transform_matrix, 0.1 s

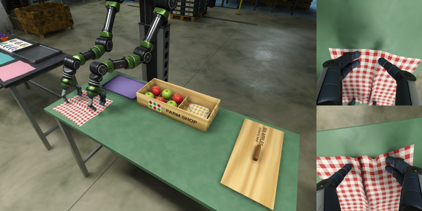R 717 -120 16, -1 0 -100, -100 3 1, 79, tips 0 -51 145, 12 46 146, -12 45 146. L 714 119 43, -2 0 -100, 100 3 -2, 41, tips 0 30 145, 12 -28 146, -12 -28 147. Base. Camera 1263 894 772, -65 -41 -64, -53 85 0
right matrix: -0.030 -0.999 -0.011 0.717 -1.000 0.030 0.003 -0.120 -0.003 0.011 -1.000 0.016; gripper: 0.079; thumb: 0.000 -0.051 0.145; index: 0.012 0.046 0.146; middle: -0.012 0.045 0.146
left matrix: -0.028 0.999 -0.020 0.714 1.000 0.028 0.000 0.119 0.001 -0.020 -1.000 0.043; gripper: 0.041; thumb: 0.000 0.030 0.145; index: 0.012 -0.028 0.146; middle: -0.012 -0.028 0.147
base: 0.000 0.000 0.000

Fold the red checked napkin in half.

right matrix: -0.030 -0.999 -0.016 0.716 -1.000 0.030 0.003 -0.120 -0.003 0.016 -1.000 0.015; gripper: 0.090; thumb: 0.000 -0.055 0.145; index: 0.012 0.054 0.146; middle: -0.012 0.051 0.146
left matrix: -0.028 0.999 -0.020 0.715 1.000 0.028 0.000 0.119 0.001 -0.020 -1.000 0.043; gripper: 0.042; thumb: 0.000 0.030 0.146; index: 0.012 -0.028 0.147; middle: -0.012 -0.029 0.147
